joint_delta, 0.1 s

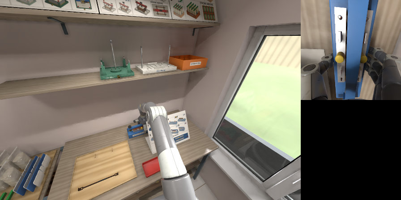R joints 5 64 5 62 -20 61 -23, 781 -13 48, 5 3 -100, 99 11 5, 84, tips 0 -57 176, 30 51 178, 0 50 178, -30 50 178. Torso joints 794. Base. Camera 26 134 885, 81 -25 -53, -29 -96 0

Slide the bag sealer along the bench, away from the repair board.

R522503496495493496477485t500531495i500482498m500482498r500483498 B500500500
